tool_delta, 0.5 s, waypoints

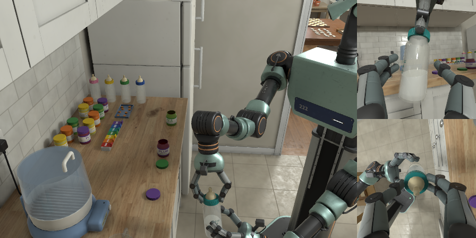R 97 687 691, 7 95 -30, -97 13 22, 40, tips 0 -31 145, 12 26 146, -12 27 146. L 113 757 673, -86 -42 28, 25 14 96, 74, tips 0 46 146, 12 -45 147, -12 -45 147. Camera 1753, 0 51 86, 100 0 0

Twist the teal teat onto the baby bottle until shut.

R533444464528502479485t500524492i500481494m500481494 L564475454499528498501t500500500i500500500m500500500
